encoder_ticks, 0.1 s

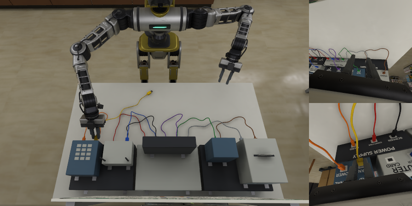R joints 86 44 -90 65 74 -54 26, 672 -333 938, 57 -1 -82, 0 100 -1, 17. L joints 108 110 -104 134 84 -60 5, 358 367 978, 56 -20 -80, 34 94 1, 33. Torso joints 390. Base. Camera 934 -17 1864, -44 -1 -90, -1 100 -1
3028,2550,1022,2786,2885,1431,2346,17,3282,3298,863,3570,3006,1362,2104,33,390,0,0,2048

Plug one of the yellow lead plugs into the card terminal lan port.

3023,2537,1027,2761,2890,1441,2334,0,3281,3297,862,3569,3006,1362,2105,33,390,0,0,2048
